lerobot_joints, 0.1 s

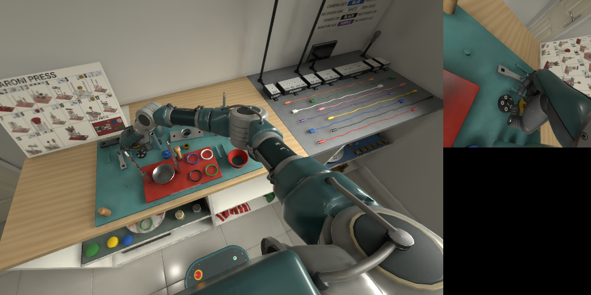R joints 67 9 -85 61 85 -42 -38, 612 153 47, 16 2 -99, 16 99 5, 11, tips 17 28 106, 18 64 107, 6 44 73, -10 40 65, -21 39 59. Torso joints 729. Base. Camera 122 -26 639, 53 -20 -83, -36 -93 0
{"j1.pos": 66.9, "j2.pos": 8.8, "j3.pos": -84.7, "j4.pos": 61.4, "j5.pos": 85.0, "j6.pos": -42.4, "j7.pos": -38.4, "grip.pos": 12, "thumb_x.pos": 17.2, "thumb_y.pos": 27.7, "thumb_z.pos": 105.7, "index_x.pos": 17.7, "index_y.pos": 64.0, "index_z.pos": 107.2, "middle_x.pos": 6.4, "middle_y.pos": 43.6, "middle_z.pos": 73.0, "ring_x.pos": -10.0, "ring_y.pos": 40.4, "ring_z.pos": 65.0, "little_x.pos": -21.5, "little_y.pos": 39.1, "little_z.pos": 58.8, "t1.pos": 728.9, "forward.pos": 0.0, "left.pos": 0.0, "turn_left.pos": 0.0}

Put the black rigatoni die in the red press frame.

{"j1.pos": 66.4, "j2.pos": 8.5, "j3.pos": -84.6, "j4.pos": 60.6, "j5.pos": 84.6, "j6.pos": -41.6, "j7.pos": -38.9, "grip.pos": 13, "thumb_x.pos": 18.0, "thumb_y.pos": 27.6, "thumb_z.pos": 106.2, "index_x.pos": 17.6, "index_y.pos": 66.7, "index_z.pos": 107.6, "middle_x.pos": 6.3, "middle_y.pos": 43.8, "middle_z.pos": 74.5, "ring_x.pos": -9.8, "ring_y.pos": 40.4, "ring_z.pos": 66.6, "little_x.pos": -21.3, "little_y.pos": 38.7, "little_z.pos": 60.2, "t1.pos": 729.0, "forward.pos": 0.0, "left.pos": 0.0, "turn_left.pos": 0.0}
